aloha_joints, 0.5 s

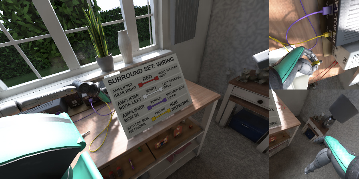R joints 71 17 -42 111 29 -114 51, 535 -40 198, 0 1 -100, 100 0 0, 96, tips 15 -12 123, 21 106 124, 4 106 125, -13 107 122, -28 104 102. L joints 97 124 -97 117 -94 36 1, 418 585 112, 97 13 -20, 20 1 98, 9, tips 15 -36 123, 23 -60 125, 6 -61 124, -10 -43 56, -22 -42 51. Torso joints 164. Base. Head 46 25. Camera 167 66 463, 52 65 -55, 70 -70 -16
[1.689, 2.165, -1.688, 2.047, -1.642, 0.627, 0.023, 0.09, 0.015, -0.036, 0.123, 0.023, -0.060, 0.125, 0.006, -0.061, 0.124, -0.010, -0.043, 0.056, -0.022, -0.042, 0.051, 1.244, 0.293, -0.738, 1.946, 0.503, -1.984, 0.886, 1.00, 0.015, -0.012, 0.123, 0.021, 0.106, 0.124, 0.004, 0.106, 0.125, -0.013, 0.107, 0.122, -0.028, 0.104, 0.102, 0.164, 0.000, 0.000, 0.000, 0.802, 0.432]

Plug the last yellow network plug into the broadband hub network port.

[1.711, 1.876, -1.815, 1.757, -1.597, 0.422, -0.038, 0.00, 0.017, -0.050, 0.118, 0.022, -0.052, 0.122, 0.006, -0.054, 0.122, -0.010, -0.043, 0.055, -0.021, -0.041, 0.052, 1.246, 0.293, -0.737, 1.948, 0.504, -1.988, 0.887, 1.00, 0.015, -0.012, 0.123, 0.021, 0.106, 0.124, 0.004, 0.106, 0.125, -0.013, 0.107, 0.122, -0.028, 0.104, 0.102, 0.163, 0.000, 0.000, 0.000, 0.802, 0.432]
